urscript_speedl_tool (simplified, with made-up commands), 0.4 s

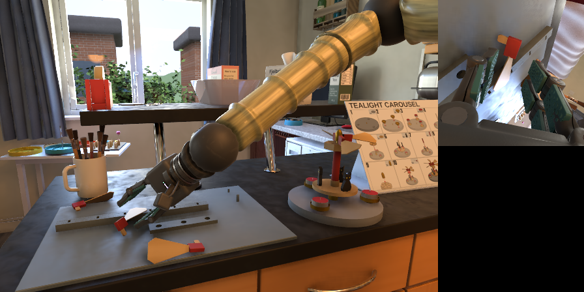R -172 250 548, -71 63 32, -61 -77 18, 45. Base. Camera 311, 0 21 98, 100 0 0

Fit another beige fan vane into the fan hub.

speedl(in_tool([0.008, 0.036, 0.004, 0.79, -0.10, -0.22]), a=5)
rq_move(140)
set_base([0.000, 0.000, 0.000])
